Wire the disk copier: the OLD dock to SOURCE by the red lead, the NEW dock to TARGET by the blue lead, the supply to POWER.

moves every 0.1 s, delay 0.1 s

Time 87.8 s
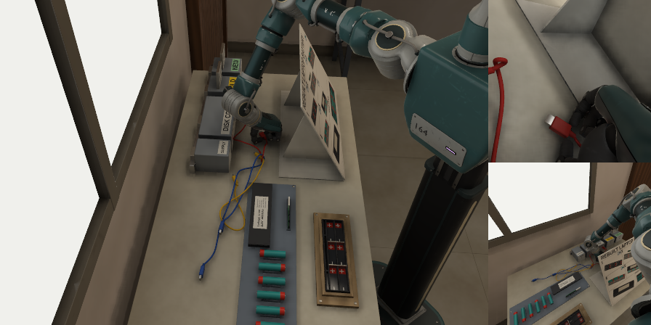C545 R516754528499600500590501545009t518530606i518564607m506544574r490540566l479539559e532642544

hold
Ri499501501
hold
hold
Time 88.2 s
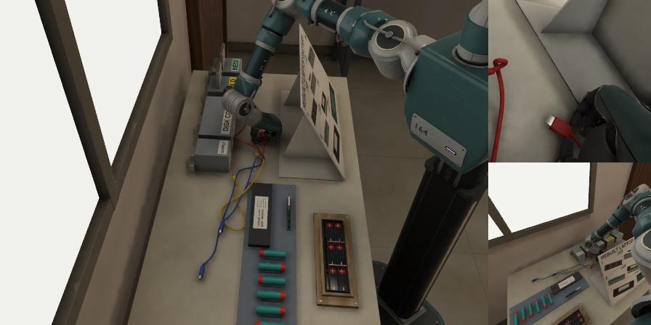C545 R516754529500600500589501545009t518530606i518564608m506544574r490540566l479539559e533641544

R501500499
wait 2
Rt500504500i500496500
Rt500505500i501495500
hold
Rt500501500i501495500
Rt500497500i500495500
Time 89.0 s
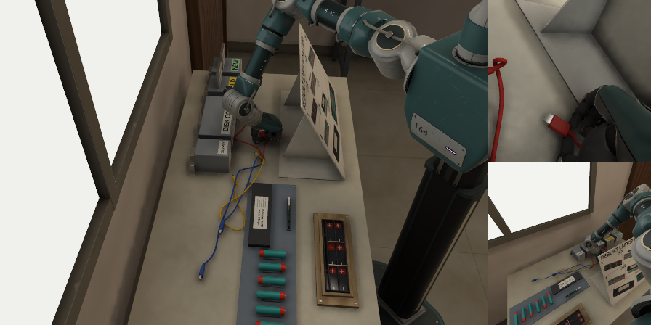C545 R516754529500600500589501545003t518534607i519559608m506544574r490540566l479539559e532641544

Ri500495500
Ri500495500
Ri501495500
R501501499t500503499i500499499
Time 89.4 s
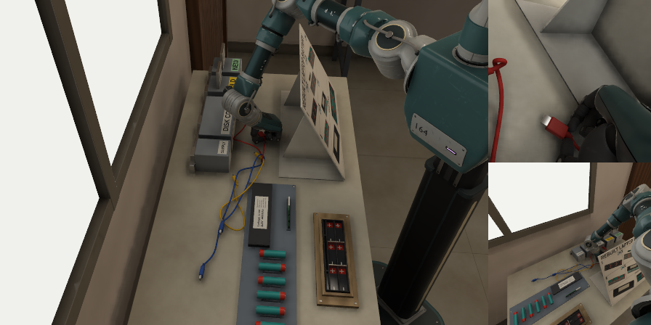C545 R516754529500600500590501545003t518531607i519554608m506544574r490540566l479539559e532641544

Rt501506498i501497498m500500498r500500498l500500498
Rt501509497i501495497m500500497r500500497
Rm500500497r500500497l501500497
R501499500i501495498m500500497r500500497
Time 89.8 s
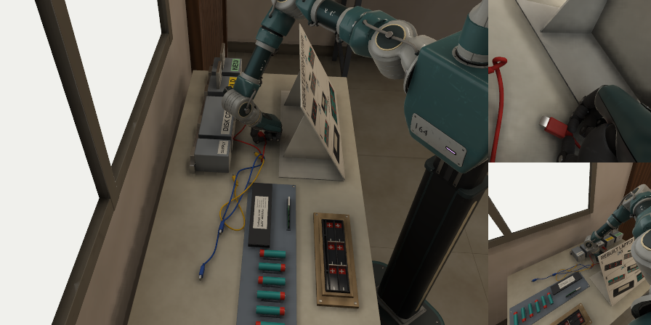C545 R516754528499600500590501545000t518535606i520552606m506544572r490540564l479539558e532642544

R501497500t501507497i501494497m500500497r500500497l501501497
R501494500t500505498i500495498m500500497r500500497
R501489499t500503499i500497499m500500497r500500497l500500498
R501485499m500500497r500501498l500501498
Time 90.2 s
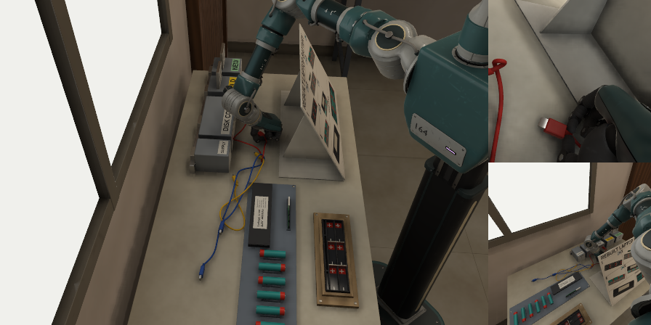C545 R516753529500600500589501545000t518535606i519552607m506544568r490540560l479540554e534640545

R501483499
R501484500r499502499l500501500
R501490500
hold
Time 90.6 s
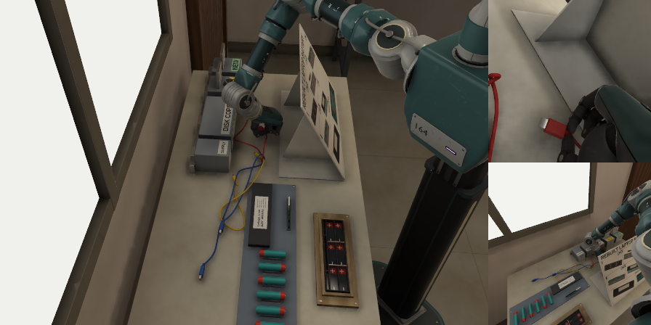C545 R516746529499600500589501545000t518535606i520552608m506544566r490541558l479541553e537638547

hold
R500497506500496500500
R499493515500492501500
R498488527501486502500
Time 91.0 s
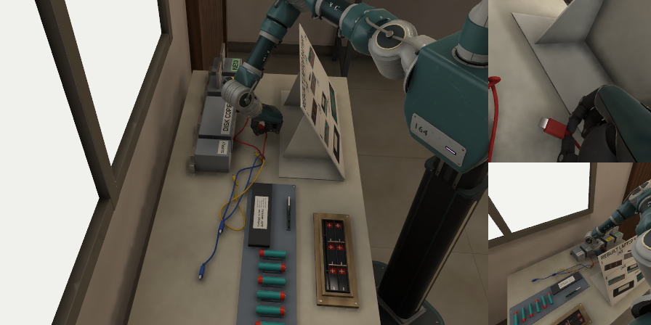C545 R516745530499600500588501548000t518535606i520552608m506544566r490542558l479541553e538636548

R498486535502482503500
R497488544502479505500
R495491549502478505500
R494492549502476502500t500504498e519486507
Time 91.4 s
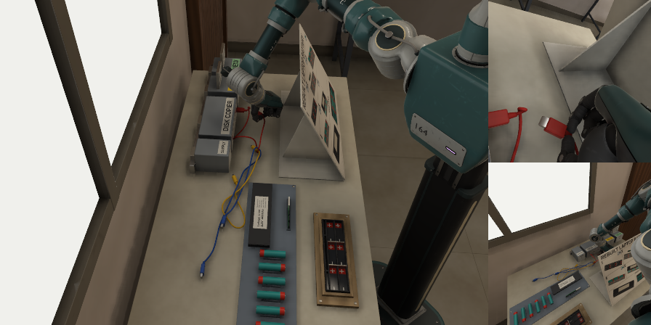C545 R514741546494600501573504569000t518535606i520552608m506544566r490542558l479541553e546629551

R493492547501474499500t500505498i500496498m500501500
R492492546501472498500t500506497i500495497m500501499r500501499l500500499
R493493546502472498500t501507497i501494497m500501498r500501498l500501498
R494500540502475499500
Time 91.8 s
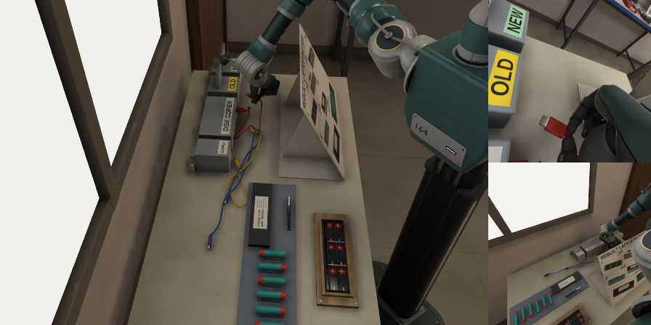C545 R510738566495600500542502591000t517535606i519552607m507545565r490542558l478541553e552624553

R495508532501480501500t501508496i502493496
R497514519501487502500i501493496m500500499
R499515508501494503500
R501510501501498502500
